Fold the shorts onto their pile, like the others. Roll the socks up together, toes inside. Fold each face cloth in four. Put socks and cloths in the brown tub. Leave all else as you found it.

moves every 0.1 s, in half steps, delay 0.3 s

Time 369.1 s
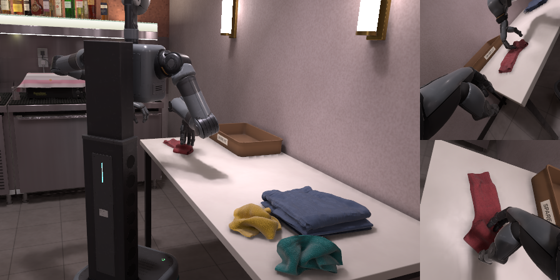C514 R470627729489589455521546586058t517511624i527585625m506586624r484584621e497584643 L401613796521598497403521513028t517475624i526431625m506431624r485431621e306535753

R501504506506500499500t500503500m500495500r500495500
R503504505506500499500t500506500i500495500m500495500r500495500
R501504502508500498500t500504500i499495500m500495500r500495500
R500504500512500496500t500504500i499495500m500495500r500495500
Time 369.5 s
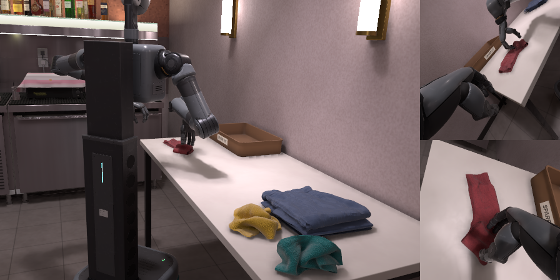C514 R470628730490589456521545587051t517513624i527581625m506580625r485579621e498584644 L401613796521598497403521513028t517475624i526431625m506431624r485431621e306535753

R501506497521502494500t500504500i499494500m500495500
R499506494532502493500t500504500i500495500m500495500r500497500
R498506492534500492500t500504500
R498506492534500492500i500498500m500499500r500495500
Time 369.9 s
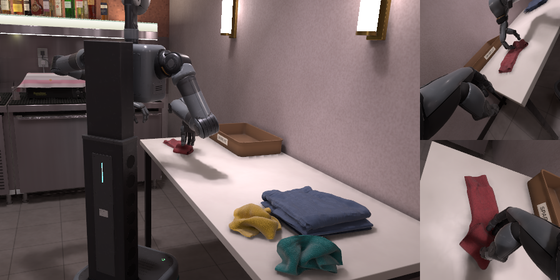C514 R471629731491593464522537590039t517518624i526574625m506574625r485572621e497583642 L401613796521598497403521513028t517475624i526431625m506431624r485431621e306535753

R499506494536500491500t500508499i500495499m500498500r501494500
R497506495534500492500t500504500i500497500m500497500r500498500
R497506495529500495500t500504499i500497499m500498499r500496500
R498504496522500495500t501508498i500494499m500497499r500496500e483482466
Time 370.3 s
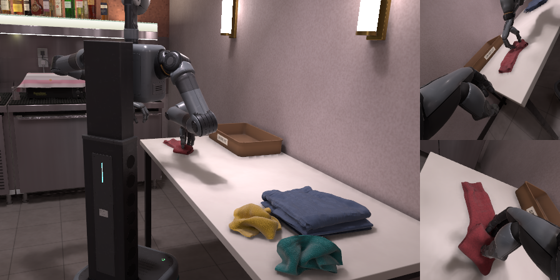C514 R471630731497599489524511596031t517522624i526570625m506570624r486568621e495578629 L401613796521598497403521513028t517475624i526431625m506431624r485431621e306535753

R499502498516500496500t501515496i499491498m500495499
R500502500510500497500
R501502502508500498500i500494499r500498500
R501502502508500498500t501505499i500496499m500497500r500497500
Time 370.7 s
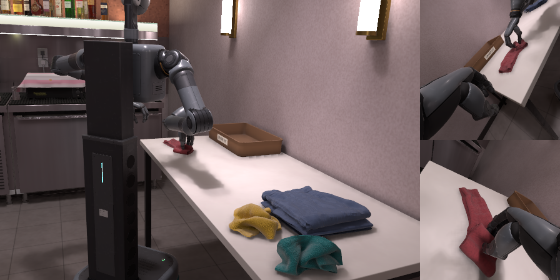C514 R470631731502600509524491597019t517530622i525564624m506567624r486563621e491574618 L401613796521598497403521513028t517475624i526431625m506431624r485431621e306535753

Rt501505499i500495499m500497500r500497500
Rt501506499r500497500
Ri500494499m500497500r500497500
Rt500504499i500495499
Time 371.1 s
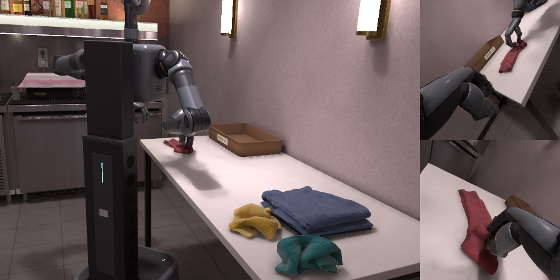C514 R470631731503599514523486596007t517538621i525559623m506563623r486561621e488573616 L401613796521598497403521513028t517475624i526431625m506431624r485431621e306535753

R500498500t500500501i500497500m500499500r500497500
R501490502500492500500t500499501i500498500m500499500
R503486505500482500500t500498501r500498500
R505488506498478501500r500498500
R505494506497476499500t500499500i500499500
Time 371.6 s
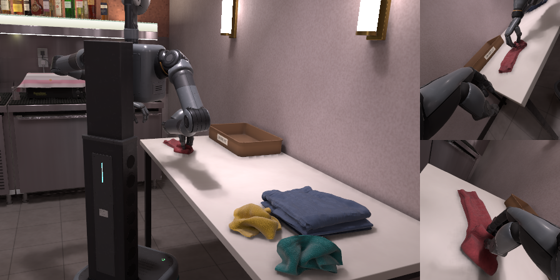C514 R471631731503599515523485596005t517538622i525559624m506560624r487557621e488572616 L401613796521598497403521513028t517475624i526431625m506431624r485431621e306535753

R504498507497474499500t500499500
R504500507498472501500
R504498507498474501500t500499500
R504498507497474499500
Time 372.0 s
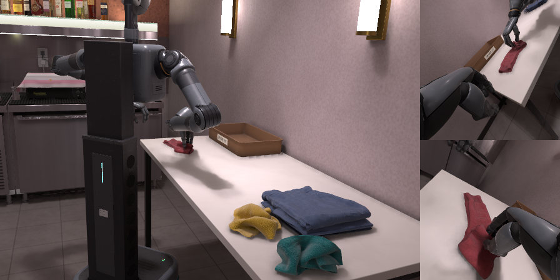C514 R471629732501599514506486599008t517535623i525558624m506560624r487554621e498569618 L401613796521598497403521513028t517475624i526431625m506431624r485431621e306535753

R502500508497472499500
R502500508498472501500
R502500508496474502500
R502500508496474500500
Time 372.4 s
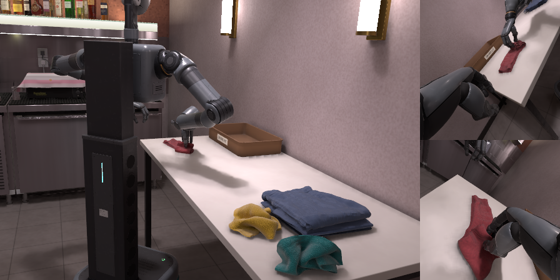C514 R472629734499599512485488598009t517533623i524558624m506559624r487554621e510563624 L401613796521598497403521513028t517475624i526431625m506431624r485431621e306535753

R500502509497474499500i500501500
R500504509497474499500
R500506509497474499500
R498506510497474499500
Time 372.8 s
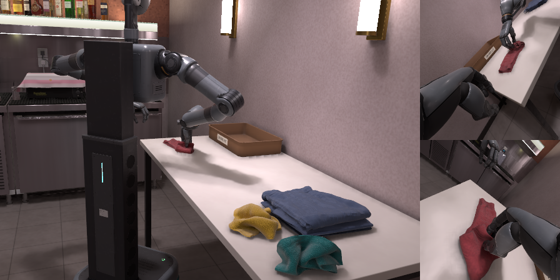C514 R472629736497600509466490593009t517533623i524558624m506559624r487554621e521556633 L401613796521598497403521513028t517475624i526431625m506431624r485431621e306535753

R496508511496480497500i500499500
R496508511496486497500
R495504507497492499500
R496502502
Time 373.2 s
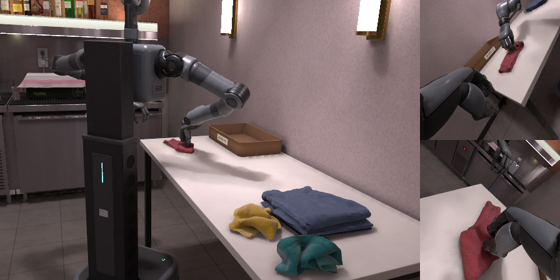C514 R472630738497600507448492585010t517533623i525559625m506559624r487554621e528551643 L401613796521598497403521513028t517475624i526431625m506431624r485431621e306535753

hold
hold
hold
hold
